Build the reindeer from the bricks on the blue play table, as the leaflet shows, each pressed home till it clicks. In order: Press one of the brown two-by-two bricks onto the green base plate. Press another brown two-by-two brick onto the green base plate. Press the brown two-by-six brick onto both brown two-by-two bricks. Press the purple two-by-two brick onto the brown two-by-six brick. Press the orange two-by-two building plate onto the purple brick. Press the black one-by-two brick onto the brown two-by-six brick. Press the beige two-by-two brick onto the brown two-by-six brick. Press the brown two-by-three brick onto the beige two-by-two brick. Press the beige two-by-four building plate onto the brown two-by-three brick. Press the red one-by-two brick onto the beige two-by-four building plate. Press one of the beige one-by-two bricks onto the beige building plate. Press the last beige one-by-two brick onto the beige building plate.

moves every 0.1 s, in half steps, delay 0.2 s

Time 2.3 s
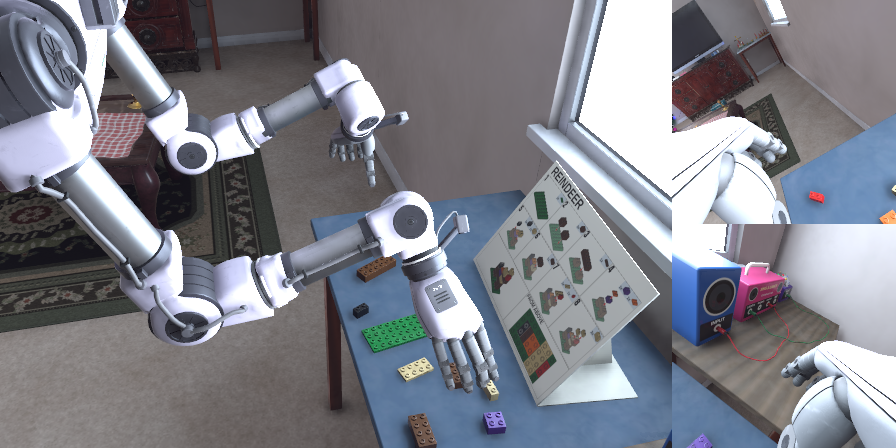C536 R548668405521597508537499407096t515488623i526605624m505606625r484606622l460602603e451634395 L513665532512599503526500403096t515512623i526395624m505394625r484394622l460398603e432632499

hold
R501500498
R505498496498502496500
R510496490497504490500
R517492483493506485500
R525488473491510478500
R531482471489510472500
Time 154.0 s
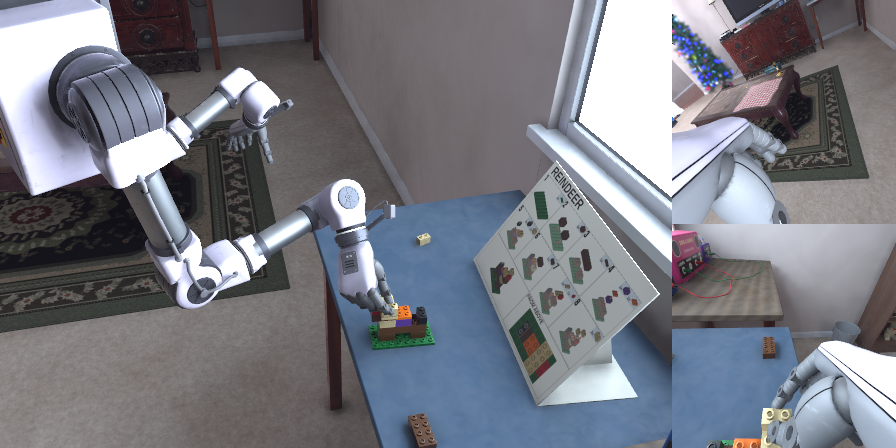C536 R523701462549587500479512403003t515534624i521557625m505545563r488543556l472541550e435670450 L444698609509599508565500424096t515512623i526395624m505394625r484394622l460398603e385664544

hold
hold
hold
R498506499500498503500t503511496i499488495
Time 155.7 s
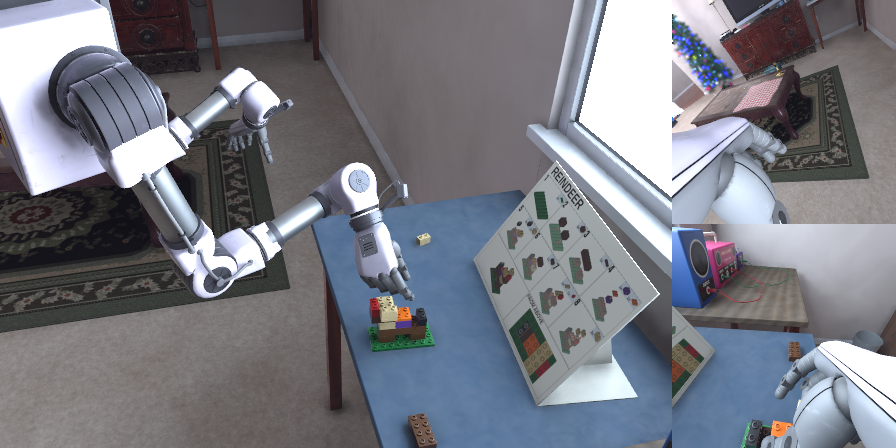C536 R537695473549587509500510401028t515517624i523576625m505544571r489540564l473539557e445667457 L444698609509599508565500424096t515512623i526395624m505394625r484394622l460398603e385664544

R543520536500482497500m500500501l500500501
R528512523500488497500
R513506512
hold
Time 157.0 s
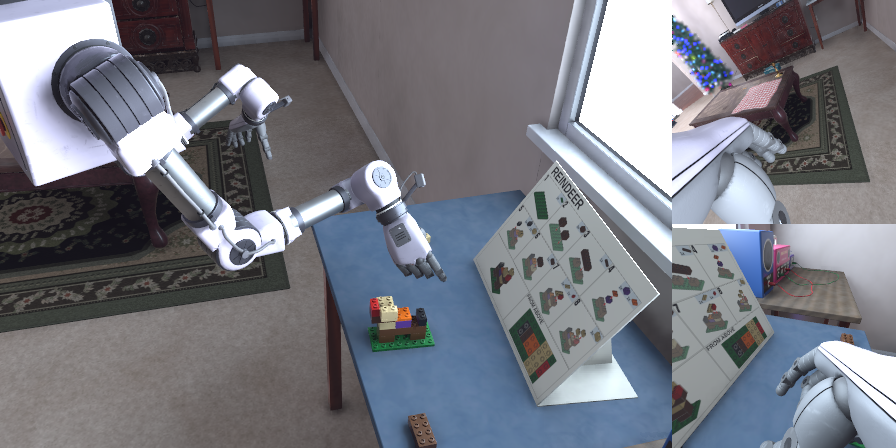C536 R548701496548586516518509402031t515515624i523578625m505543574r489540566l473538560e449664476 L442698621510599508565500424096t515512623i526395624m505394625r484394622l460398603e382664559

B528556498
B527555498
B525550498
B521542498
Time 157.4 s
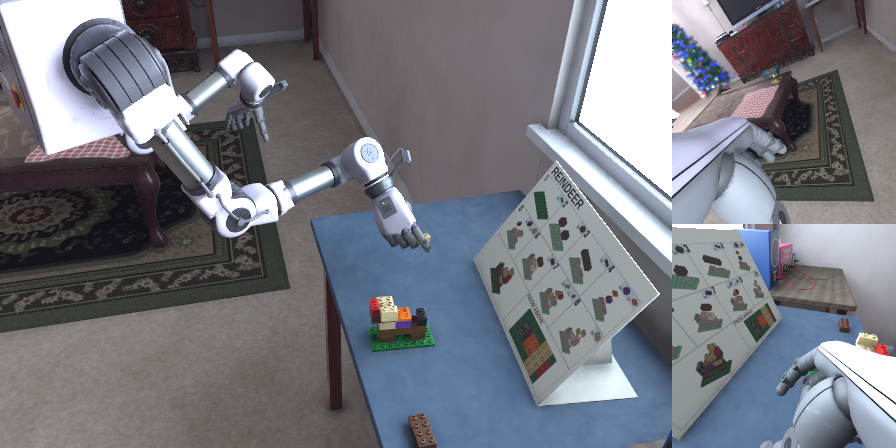C536 R542701524549586516517509402031t515515624i523578625m505543574r489540566l473538560e443664502 L437697650510599508565500424096t515512623i526395624m505394625r484394622l460398603e377664585

B515531499
B510520499
B504508499
hold
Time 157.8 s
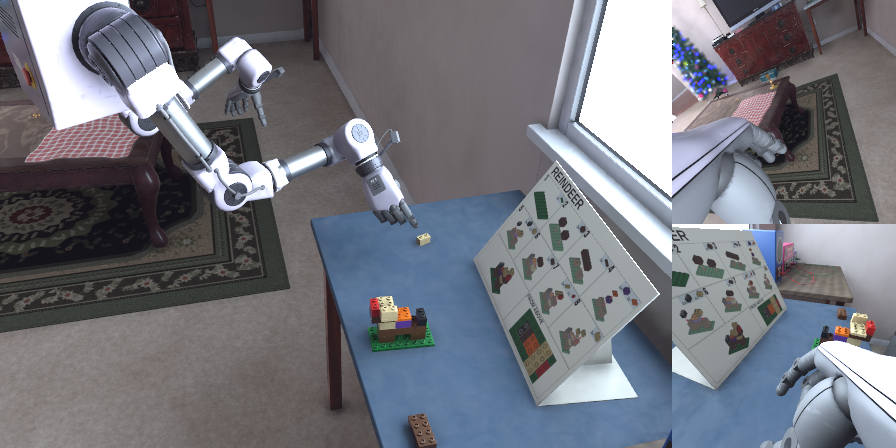C536 R539701539549586516516509402031t515515624i523578625m505543574r489540566l473538560e440664517 L434697666510599508564500423096t515512623i526395624m505394625r484394622l460398603e374664601

hold
hold
hold
hold
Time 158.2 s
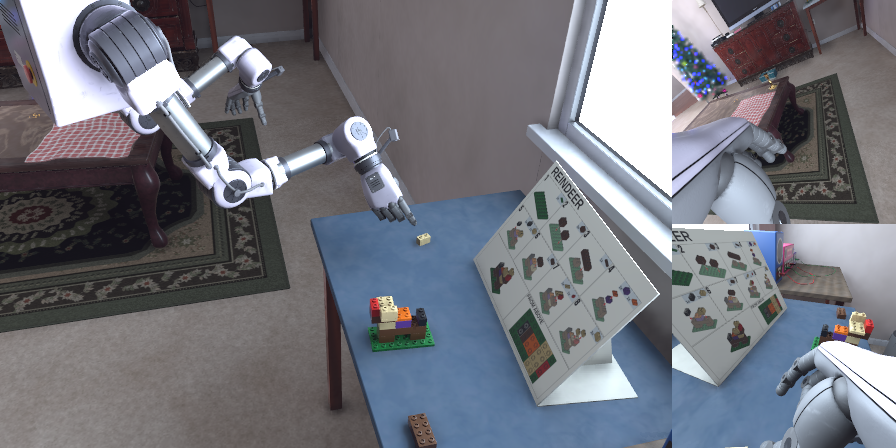C536 R539701538549586515516508402031t515515624i523578625m505543574r489540566l473538560e440664517 L434698665510599508564500423096t515512623i526395624m505394625r484394622l460398603e374664601

hold
R508516509500496500500
R516532519500492500500
R523544527500488497500
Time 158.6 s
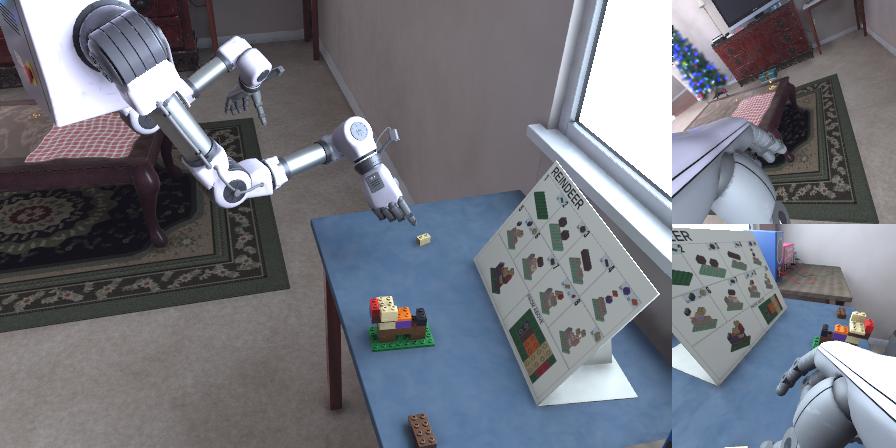C536 R539701538549586516517509402031t515515624i523578625m505543574r489540566l473538560e441664518 L434698665510599508564500423096t515512623i526395624m505394625r484394622l460398603e374664601

R526550529500486497500
R521544525501488498500
R516530519501490498500
R507516510
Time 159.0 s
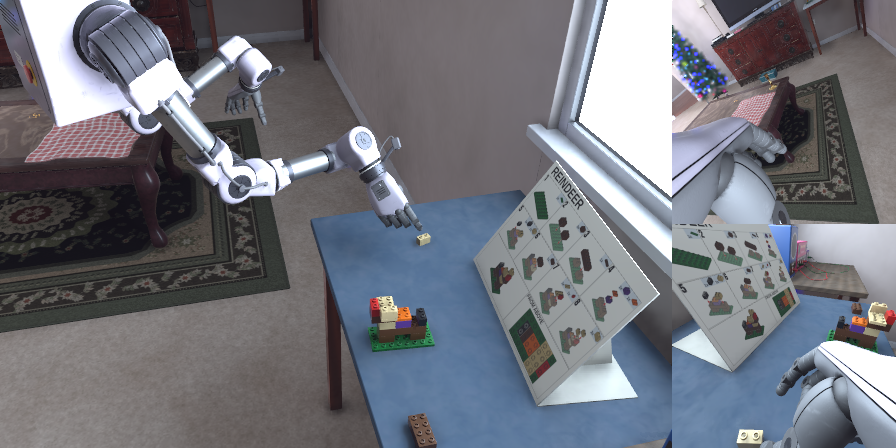C536 R544711544548586519525508404031t515515624i523578625m505543574r489540566l473538560e444661520 L434698665510599508564500423096t515512623i526395624m505394625r484394622l460398603e374664601

hold
hold
hold
R510504500t500502500i500499500
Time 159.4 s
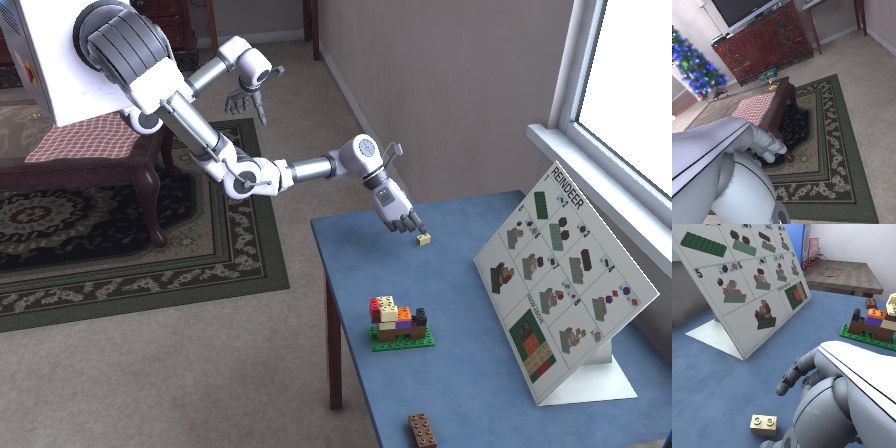C536 R545714546548585521528508404031t515515624i523578625m505543574r489540566l473538560e445661521 L434698665510599508564500423096t515512623i526395624m505394625r484394622l460398603e374664601

R522512501t500505500i500495500
R526522499
R523530499500498500500t500504500
R511534498t500504500i500496500
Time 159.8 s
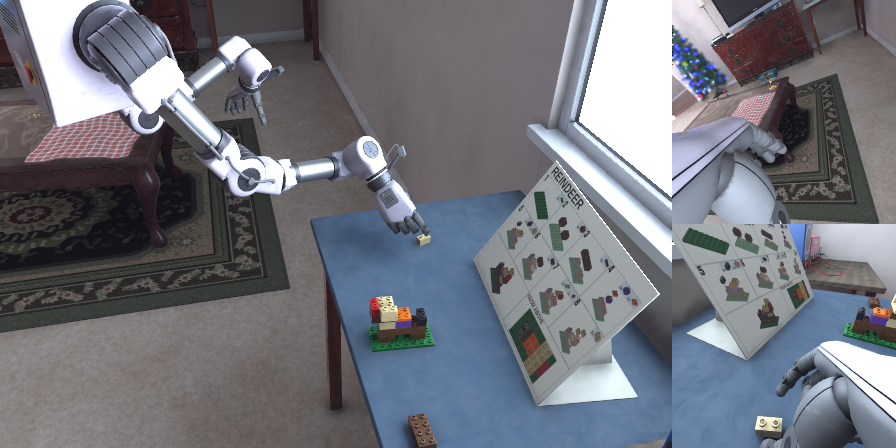C536 R549716546548585521528508404025t515519624i523574625m505543574r489540566l473538560e449659522 L434698665510599508564500423096t515512623i526395624m505394625r484394622l460398603e374664601

R503530500i500496500
R500524500t500504500i500496500
R500514500t500504500i500496500
R500506500t500504500i500496500
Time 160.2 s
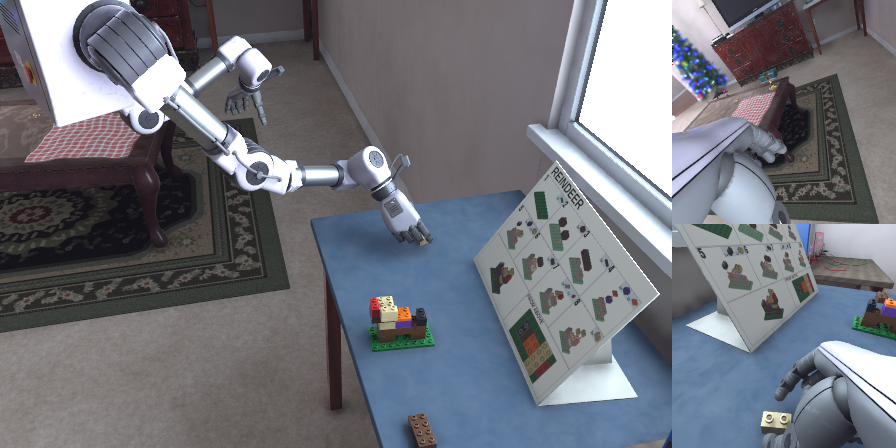C536 R550723546548585522529508405019t515523624i522569625m505543574r489540566l473538560e452657523 L434698665510599508564500423096t515512623i526395624m505394625r484394622l460398603e374664601

Rt500504500i500496500
Rt500504500i500496500
Rt500504500i500496500
Rt500504500i500496500
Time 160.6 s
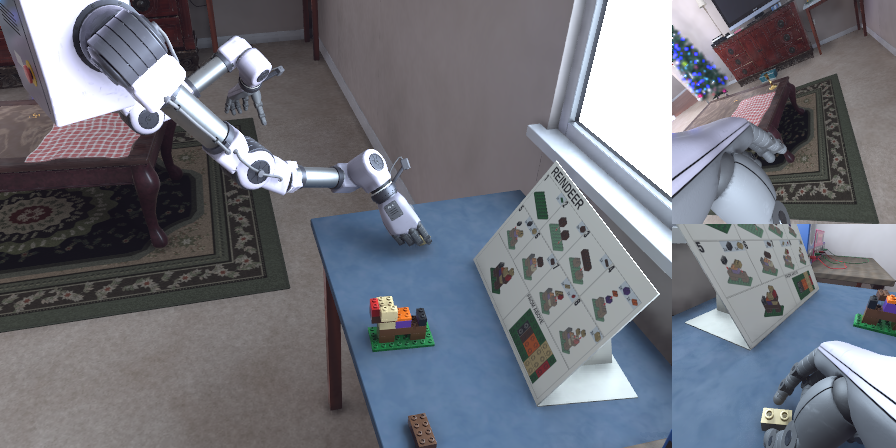C536 R551723546548585522529508405012t515527624i522565625m505543574r489540566l473538560e452657523 L434698665510599508564500423096t515512623i526395624m505394625r484394622l460398603e374664601

Rt500504500i500496500
Rt500504500i500496500
Rt500504500i500496500
R500492500t500502500
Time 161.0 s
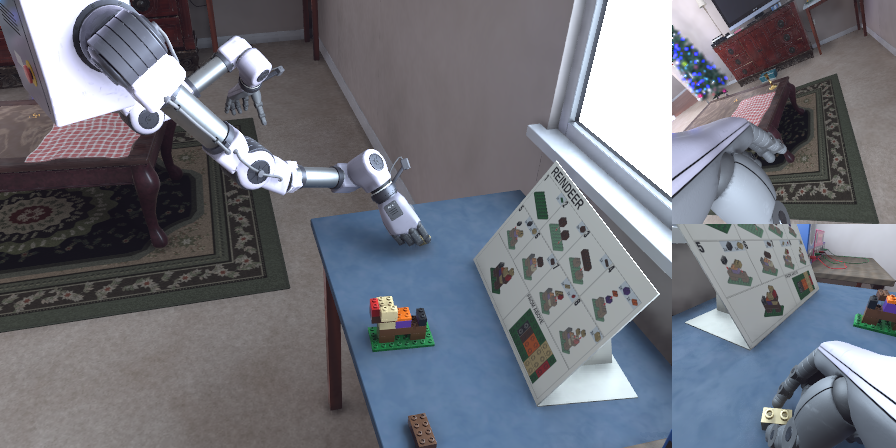C536 R550723546548585522529508405005t515532624i522560626m505543574r489540566l473538560e452657523 L434698665510599508564500423096t515512623i526395624m505394625r484394622l460398603e374664601

R498484499t500508497i499492497m500500499r500500499l500500499
R496480492500502500500t502517494i499484493m500500497r500500497l500500497
R491478478500506500500t503524490i498478489
R483472455500508500500t504523491m500500497r500500497
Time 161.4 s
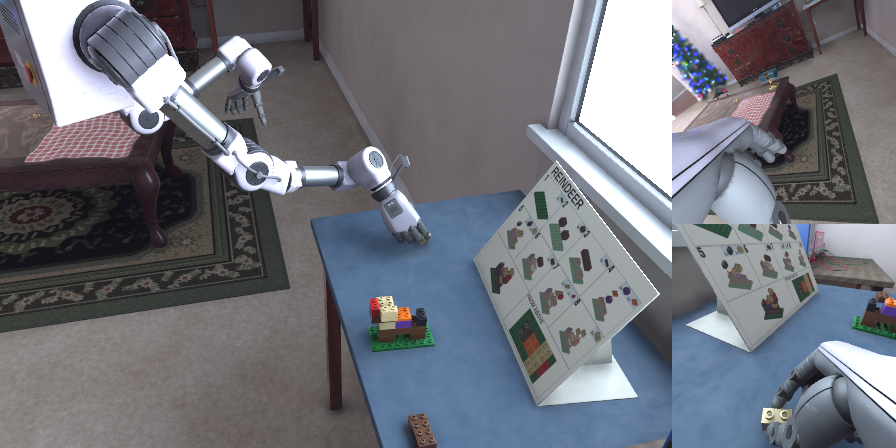C536 R550721546548585521529508404003t514533624i521558625m505544573r489540565l473538559e451658522 L434698665510599508564500423096t515512623i526395624m505394625r484394622l460398603e374664601

R475468432502512501500i498479490m500500497r500500497l500500498
R467466414502516501500t506522492m500500497l500500498
R462462403502518501500m500500497r500500497l500500498
R462460400502520501500t507522492m500500497r500501497l500500498
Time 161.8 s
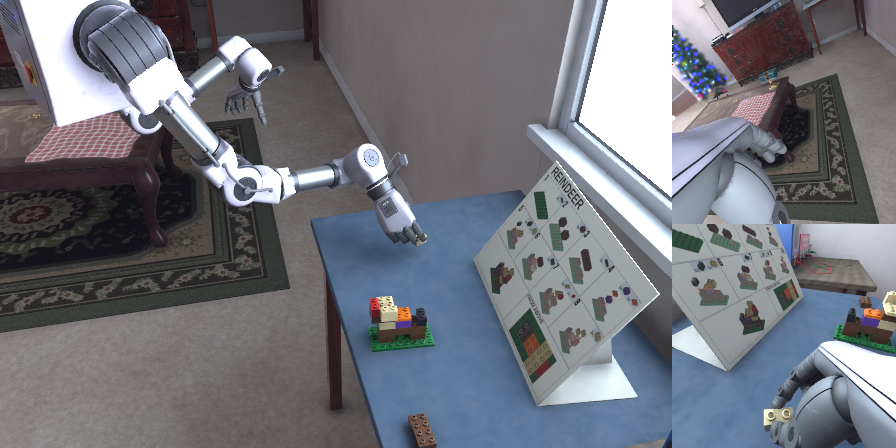C536 R544713530549585518518509402001t512535623i521557625m505544569r489540561l473538555e444664512 L434698665510599508564500423096t515512623i526395624m505394625r484394622l460398603e374664601

R463460398502520501500
R463460398500520500500m500500497r500501498l500501498
R463462398499520502500
R461462397500520503500m500500497r500501498l500501498
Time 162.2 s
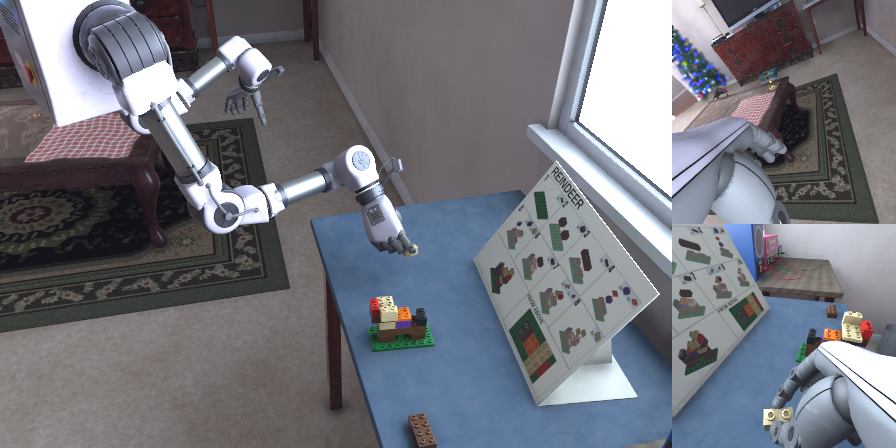C536 R536704508551585511504511401001t513535624i521557625m505544566r488541558l473538553e438668495 L434698665510599508564500423096t515512623i526395624m505394625r484394622l460398603e374664601

R461464397502520501500
R459466393502520501500
R463472398502520501500t507522491m500501499r500501499l500501499
R470486413502518501500
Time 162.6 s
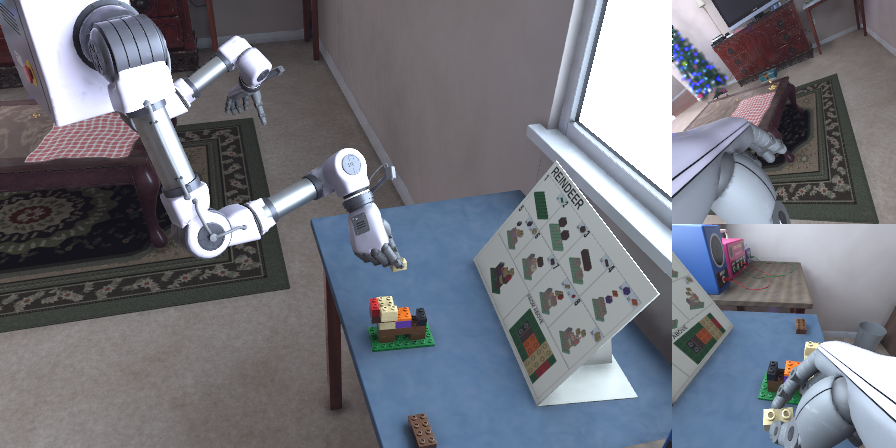C536 R528698488551586506492512401001t513535624i521557625m505544563r488542556l473539552e435666472 L434698665510599508564500423096t515512623i526395624m505394625r484394622l460398603e374664601

R475500429500514500500
R486514462
R494522488
R499518502
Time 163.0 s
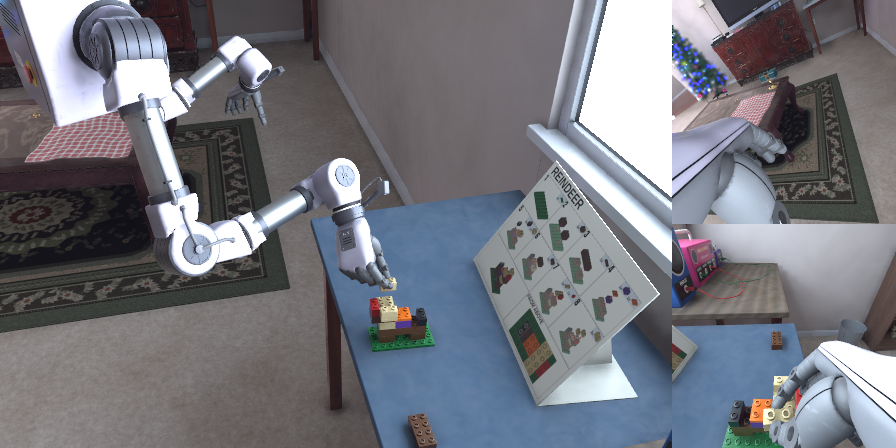C536 R523697473552585502483513402002t513535623i521558625m505545563r488543555l472540551e433660455 L434698665510599508564500423096t515512623i526395624m505394625r484394622l460398603e374664601

hold
Rt508522492i498478490l500501500
hold
R500500500497502500500
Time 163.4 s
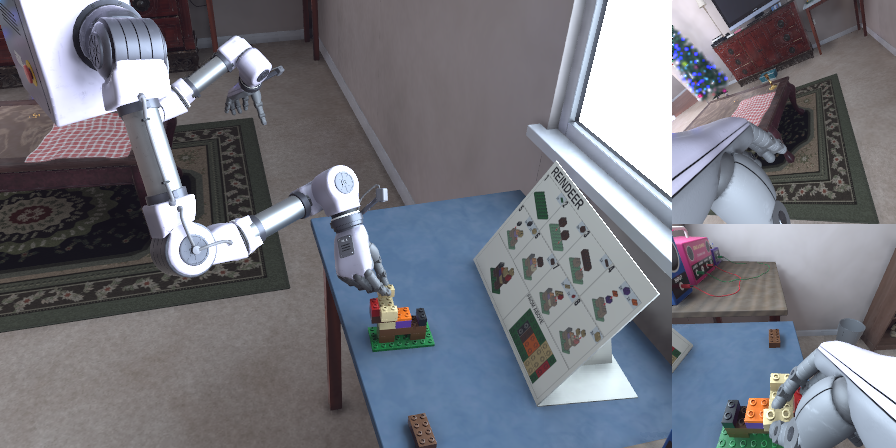C536 R522699473552586502482512402002t514534624i521558625m505545563r488543555l472540551e433660456 L434698665510599508564500423096t515512623i526395624m505394625r484394622l460398603e374664601

R499502502486506499500
R496506505475508497500
R494508508478504496500
hold
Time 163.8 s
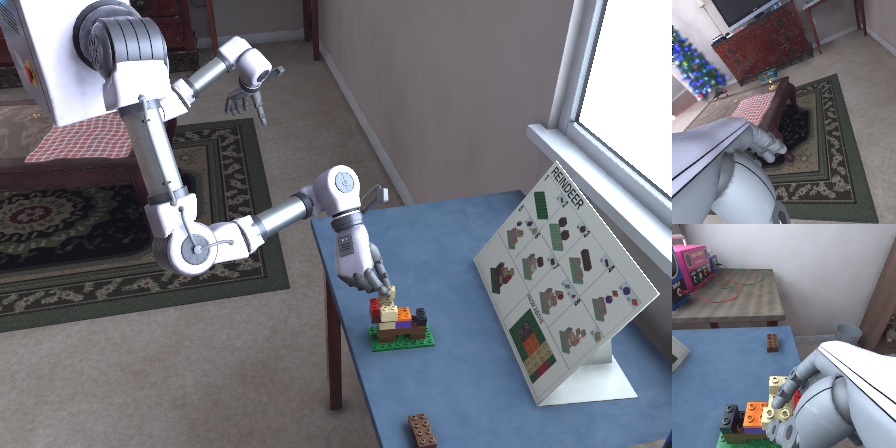C536 R522700474553584490479501402002t516534624i521558625m505545563r488543555l472541551e432664463 L434698665510599508564500423096t515512623i526395624m505394625r484394622l460398603e374664601

R501502496496500499500
R503500492500502500500
R502502494504502501500
R502502494510500500500
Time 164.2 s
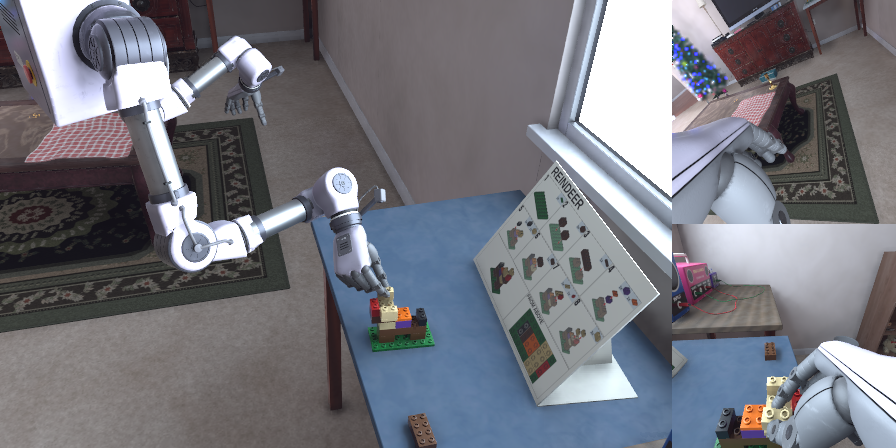C536 R522700473553584487478499402002t516534624i521558625m505545563r488543555l472541551e431665466 L434698665510599508564500423096t515512623i526395624m505394625r484394622l460398603e374664601

R499502494513498502500
R496502495515500503500
R498502496516500502500
R500502497513500502500
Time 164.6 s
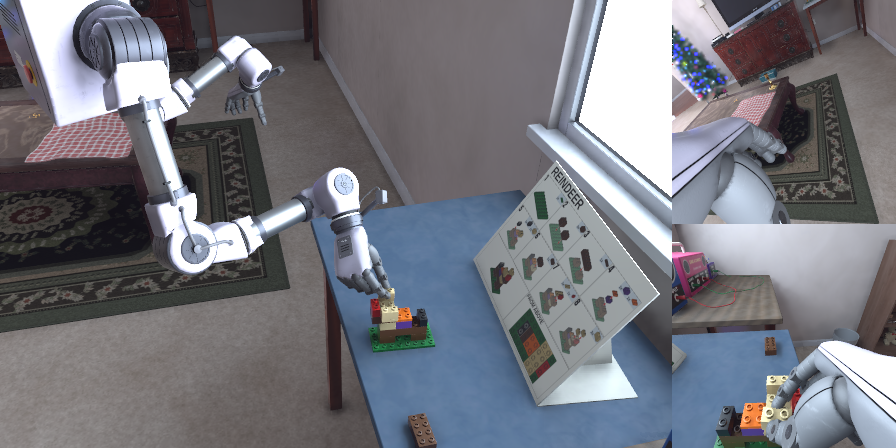C536 R522700472552585496478509403003t516534624i521558625m505545563r488543555l472541551e432662460 L434698665510599508564500423096t515512623i526395624m505394625r484394622l460398603e374664601

hold
R500504500t503523491
R497508500
R497512498
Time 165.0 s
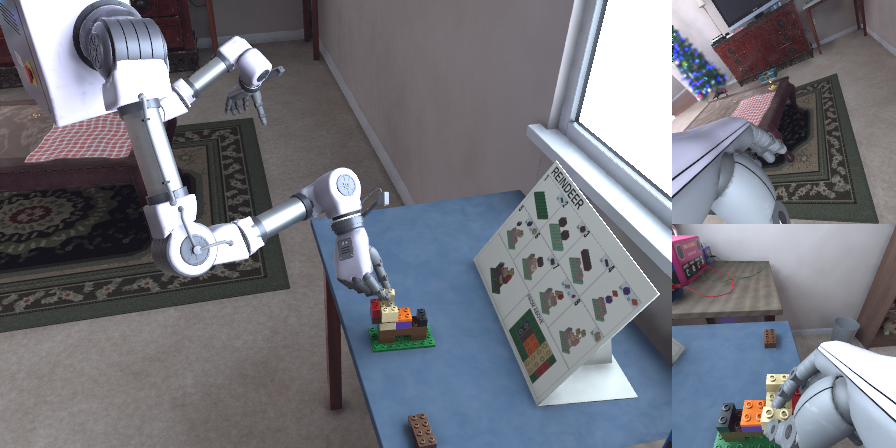C536 R522700472552586500478513403002t516534624i521558625m505545563r488543555l472541551e433660456 L434698665510599508564500423096t515512623i526395624m505394625r484394622l460398603e374664601

R494516495
R492520494502500501500
hold
Rt501524491i498480490
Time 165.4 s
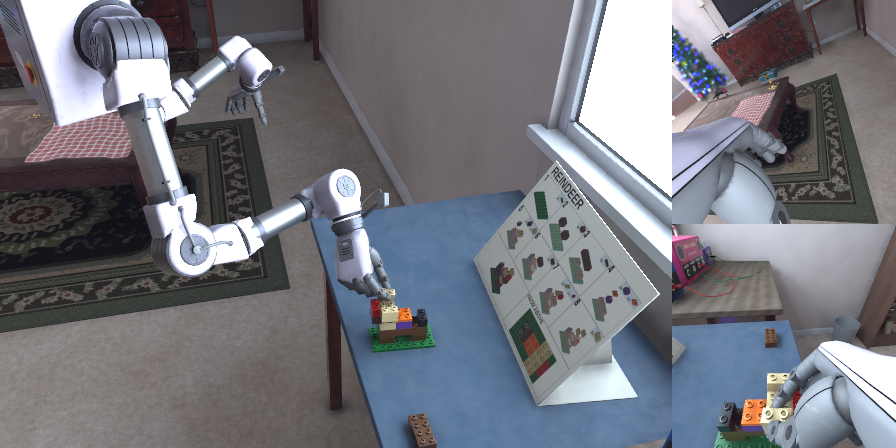C536 R522701472553585500479514403003t516532624i521556625m505545563r488543555l472541551e432660456 L435698665510599508564500423096t515512623i526395624m505394625r484394622l460398603e374664601

hold
hold
Rt505524491
R496512499
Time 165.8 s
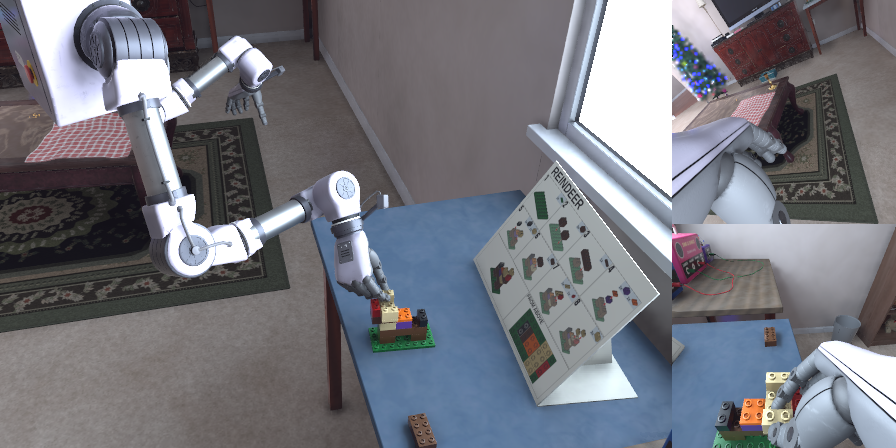C536 R522702471552585501479514403003t513533624i521556624m505545563r488543555l472541551e432660455 L434698665510599508564500423096t515512623i526395624m505394625r484394622l460398603e374664601

R496506502
R499496504
R501488506
R502480504
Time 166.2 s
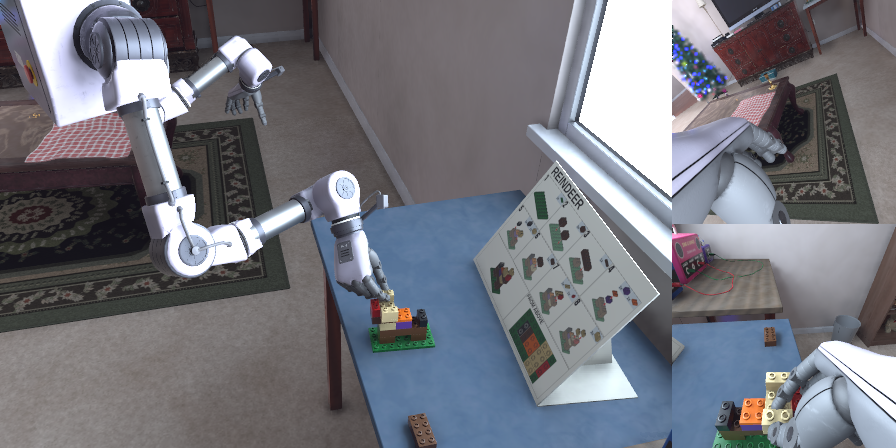C536 R522701472552586500478514403003t513533624i521556624m505545563r488543555l472541551e433660456 L434698665510599508564500423096t515512623i526395624m505394625r484394622l460398603e374665601

R502484501
R500492500t507524491
hold
hold
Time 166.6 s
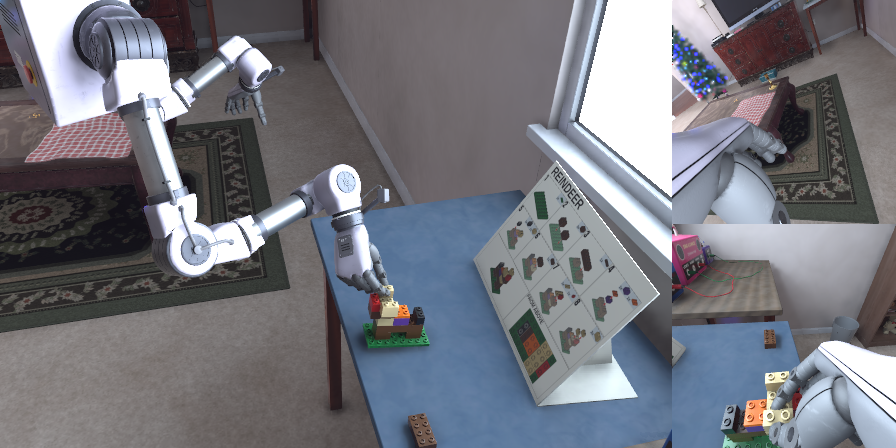C536 R522699472551586500478513403002t513533624i521556624m505545563r488543555l472541551e434660455 L434698665510599508564500423096t515512623i526395624m505394625r484394622l460398603e374664601

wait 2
R501500498
hold
R501498498t507524491i498479490
hold
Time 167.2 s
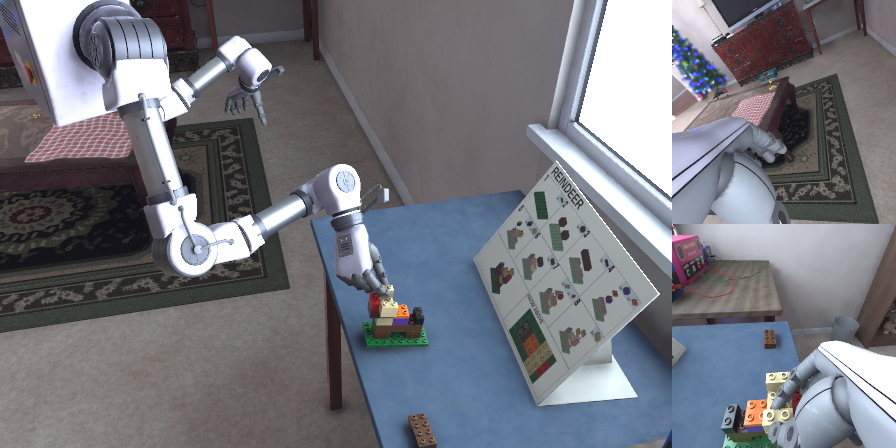C536 R522699472551586500478513403002t513533624i521556625m505545563r488543555l472541551e434660455 L434698665510599508564500423096t515512623i526395624m505394625r484394622l460398603e374664601

hold
hold
hold
R497502500t507523491
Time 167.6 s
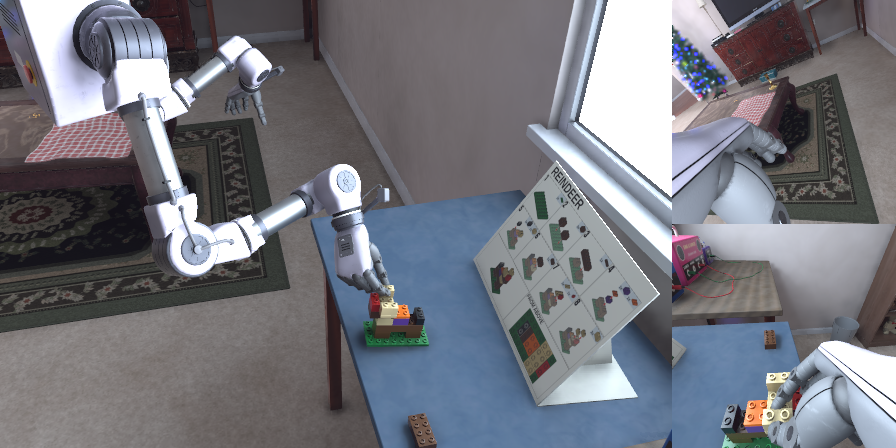C536 R522698472551586500478513403002t514534624i521557625m505545563r488543555l472541551e434660455 L434698665510599508564500423096t515512623i526395624m505394625r484394622l460398603e374664601

R492506501
R489508502
R489510502
R492508501
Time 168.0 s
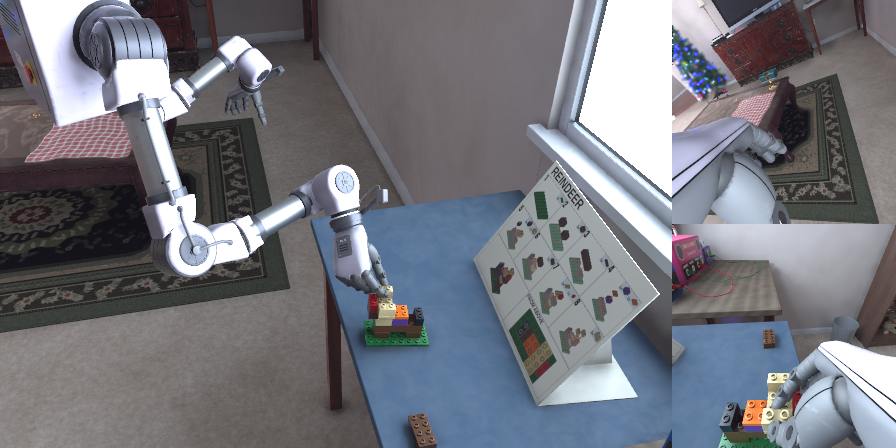C536 R521699472551586500478513403003t515533624i521557625m505545563r488543555l472541551e432660455 L434698665510599508564500423096t515512623i526395624m505394625r484394622l460398603e374664601

R493508502
R494506501
hold
hold
